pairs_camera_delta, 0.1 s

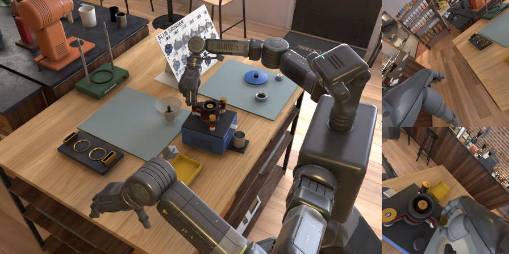R 11 -109 1527, 3 73 69, -31 66 -69, 23, tips 16 28 124, 24 66 125, 6 65 125, -10 42 56, -22 42 51. L -154 205 866, 2 73 68, 90 28 -34, 96, tips 15 12 123, 21 -106 124, 4 -106 125, -13 -107 122, -28 -104 102. Base. Camera 1142, -2 -73 -68

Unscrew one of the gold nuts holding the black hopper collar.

R: position x=+2 y=+0 z=-2 rotation rx=+0.4 ry=+20.7 rz=+19.7 grip=+2 thumb thumb_x=+0 thumb_y=-1 thumb_z=+0 index index_x=+0 index_y=+1 index_z=+0 middle middle_x=+0 middle_y=+2 middle_z=+0 ring ring_x=+0 ring_y=+1 ring_z=+0 little little_x=+0 little_y=+0 little_z=+0 | L: position x=+1 y=+0 z=+0 rotation rx=+0.0 ry=+0.0 rz=+0.1 | base forward=+0 left=+0 turn_left=+0.0
